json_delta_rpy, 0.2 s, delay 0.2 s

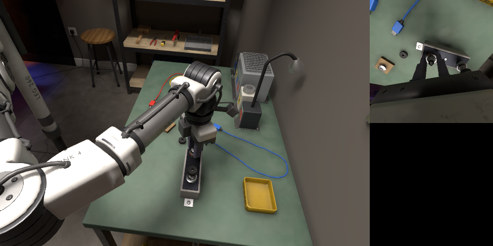R 689 152 934, 0 1 -100, 70 -72 0, 25. Base. Camera 782 -235 1408, -22 69 -69, 94 35 4

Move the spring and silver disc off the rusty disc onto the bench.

{"arm": {"position": {"x": -0.7, "y": -0.1, "z": 17.8}, "grip": 0.14}}
